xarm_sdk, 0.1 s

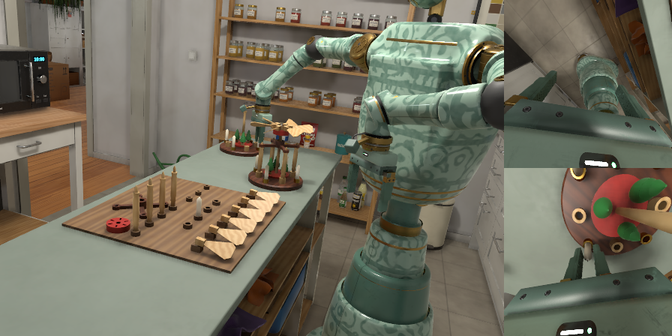R 183 -713 66, 0 0 -100, 3 -100 0, 20. L 298 163 160, -1 0 -100, 0 -100 0, 110. Base. Camera 945 907 504, -40 -87 -30, -92 39 10
right.set_servo_cartesian([183.1, -713.3, 66.4, -179.7, 0.0, 1.6])
right.set_gripper_position(155)
left.set_servo_cartesian([298.0, 163.0, 159.7, -179.9, 0.5, 0.0])
left.set_gripper_position(850)
base.move(0.0, 0.0, 0.0)

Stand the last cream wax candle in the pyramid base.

right.set_servo_cartesian([183.4, -712.5, 67.9, -179.7, 0.0, 1.6])
right.set_gripper_position(209)
left.set_servo_cartesian([298.1, 163.2, 159.7, -179.9, 0.5, 0.0])
base.move(0.1, 0.0, 0.0)
